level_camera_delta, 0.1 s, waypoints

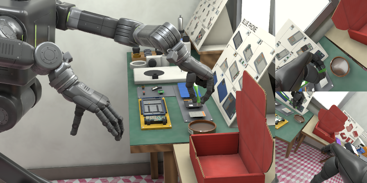R -125 461 971, 0 100 0, 99 0 -15, 96, tips 15 -12 123, 21 106 124, 4 106 125, -13 107 122, -28 104 102. L 169 489 1236, -1 100 7, -100 -2 7, 8, tips 15 -34 125, 24 -57 125, 6 -56 125, -10 -43 56, -22 -41 51. Base. Camera 1329, -2 35 94, 100 5 0

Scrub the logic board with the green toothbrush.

R500499501500500500500 L506522446500504500492t500487496i499505498m500508496r500500500l501501501 B500499499
